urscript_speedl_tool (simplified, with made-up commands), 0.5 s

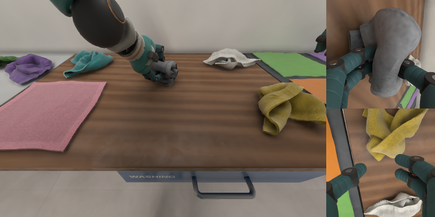R 384 85 268, -18 98 0, -98 -18 0, 40, tips 0 -29 145, 12 28 146, -12 28 147. L -11 184 378, 37 65 66, 31 -76 57, 14, tips 0 21 145, 12 -10 146, -12 -11 146. Base. Head 0 45. Camera 1035, 0 71 71, 100 0 0

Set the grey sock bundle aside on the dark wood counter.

right: speedl(in_tool([0.000, 0.000, 0.000, 0.00, 0.00, 0.00]), a=5)
right: rq_move(175)
right: set_thumb([0.000, 0.000, 0.000])
right: set_index([0.000, 0.000, 0.000])
right: set_middle([0.000, 0.000, 0.000])
left: speedl(in_tool([0.037, 0.053, 0.078, -0.19, 0.21, -0.19]), a=5)
left: rq_move(254)
left: set_thumb([0.000, 0.000, 0.000])
left: set_index([0.000, 0.000, 0.000])
left: set_middle([0.000, 0.000, 0.000])
set_base([0.000, 0.000, 0.000])
set_head([0.00, 0.00])
